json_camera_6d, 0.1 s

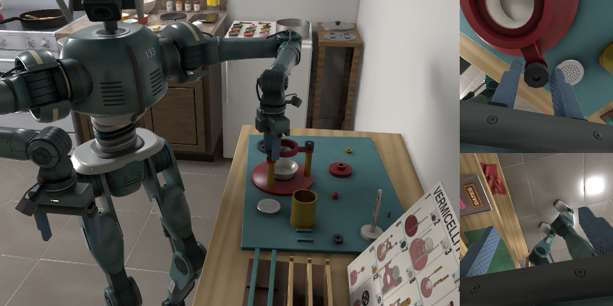R -325 170 897, 0 87 49, -99 -6 12, 96. L 118 -2 1228, 2 87 50, 38 45 -81, 35. Base. Camera 1608, -1 -86 -50
{"right": {"position": [-0.325, 0.170, 0.897], "rotation": [-0.134, 0.490, -0.861, -0.991, -0.063, 0.119], "gripper": 0.096}, "left": {"position": [0.118, -0.002, 1.228], "rotation": [0.924, -0.207, 0.322, 0.382, 0.450, -0.807], "gripper": 0.035}, "base": [0.000, 0.000, 0.000]}

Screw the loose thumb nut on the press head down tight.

{"right": {"position": [-0.325, 0.171, 0.897], "rotation": [-0.134, 0.490, -0.861, -0.991, -0.063, 0.118], "gripper": 0.096}, "left": {"position": [0.118, -0.001, 1.228], "rotation": [0.656, -0.386, 0.648, 0.754, 0.314, -0.576], "gripper": 0.035}, "base": [0.000, 0.000, 0.000]}
